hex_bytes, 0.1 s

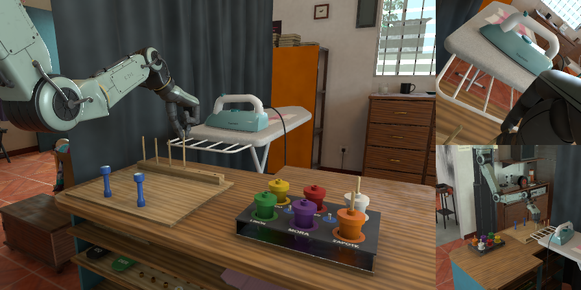R -115 189 963, 5 100 6, 67 -8 74, 0, tips 20 47 148, 22 69 150, 8 52 83, -14 49 73. Base. Camera 349, 0 23 97, 100 1 0

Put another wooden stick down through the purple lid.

7A37F178881480C81BFFF8008008008008008008008008008008007F0800800800
